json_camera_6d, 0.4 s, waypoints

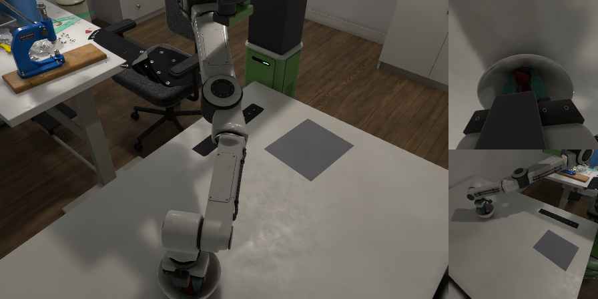R -85 323 905, 0 72 69, -98 -15 15, 33. Camera 1690, 0 -72 -70
{"arm": {"position": [-0.085, 0.323, 0.905], "rotation": [-0.213, 0.678, -0.704, -0.977, -0.151, 0.150], "gripper": 0.033}}

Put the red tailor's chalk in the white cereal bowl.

{"arm": {"position": [-0.085, 0.325, 0.907], "rotation": [-0.213, 0.677, -0.704, -0.977, -0.150, 0.151], "gripper": 0.048}}
